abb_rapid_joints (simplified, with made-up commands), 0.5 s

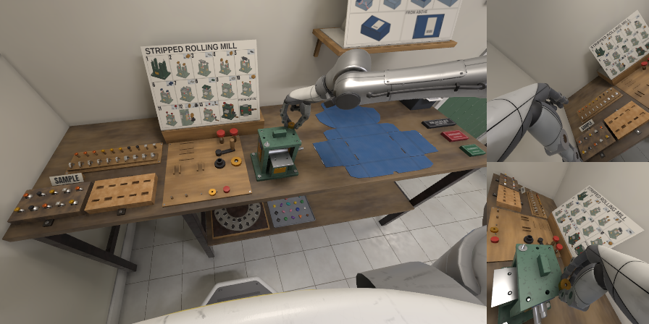R joints 81 81 -91 122 78 -35 21, 606 -258 174, -1 -1 -100, 71 70 -1, 15, tips 16 35 134, 26 67 136, 7 66 134, -11 45 62. L joints -2 90 48 122 95 -97 32, 435 517 445, 0 0 -100, -100 0 0, 104, tips 9 10 133, 25 -112 135, 6 -113 135, -11 -113 131. Torso joints 717. Base. Head -9 51. Camera 129 -10 601, 61 -10 -78, -16 -99 0
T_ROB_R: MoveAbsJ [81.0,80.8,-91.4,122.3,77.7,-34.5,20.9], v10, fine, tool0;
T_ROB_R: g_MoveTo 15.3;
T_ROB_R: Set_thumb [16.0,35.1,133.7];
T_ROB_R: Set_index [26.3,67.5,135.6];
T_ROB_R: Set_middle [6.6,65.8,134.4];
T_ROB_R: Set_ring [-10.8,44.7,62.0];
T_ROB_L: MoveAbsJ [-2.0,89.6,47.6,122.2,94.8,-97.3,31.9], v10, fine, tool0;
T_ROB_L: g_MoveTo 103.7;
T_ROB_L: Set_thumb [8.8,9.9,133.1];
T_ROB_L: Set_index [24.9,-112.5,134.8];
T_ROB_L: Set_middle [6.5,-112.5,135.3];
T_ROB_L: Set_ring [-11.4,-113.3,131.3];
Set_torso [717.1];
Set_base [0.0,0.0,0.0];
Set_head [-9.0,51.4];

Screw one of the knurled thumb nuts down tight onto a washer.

T_ROB_R: MoveAbsJ [71.8,73.5,-82.1,130.6,44.2,-73.1,93.5], v80, fine, tool0;
T_ROB_R: g_MoveTo 0.2;
T_ROB_R: Set_thumb [19.0,65.9,119.8];
T_ROB_R: Set_index [22.8,50.1,129.3];
T_ROB_R: Set_middle [5.7,52.6,128.3];
T_ROB_R: Set_ring [-10.8,46.3,60.4];
T_ROB_L: MoveAbsJ [-1.9,89.7,47.5,122.2,94.8,-97.3,31.9], v10, fine, tool0;
